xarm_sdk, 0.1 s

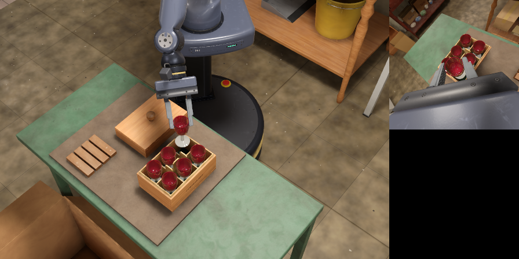R 568 -150 189, 73 -1 -68, -3 -100 -1, 41. Base. Camera 1408 -242 1260, -60 9 -79, 18 98 -2
arm.set_servo_cartesian([568.4, -149.9, 188.8, -179.0, -46.9, -2.4])
arm.set_gripper_position(319)
base.move(0.0, 0.0, 0.0)

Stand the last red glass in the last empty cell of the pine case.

arm.set_servo_cartesian([568.2, -151.0, 157.2, -179.5, -47.6, -2.0])
arm.set_gripper_position(244)
base.move(0.0, -0.2, 0.0)
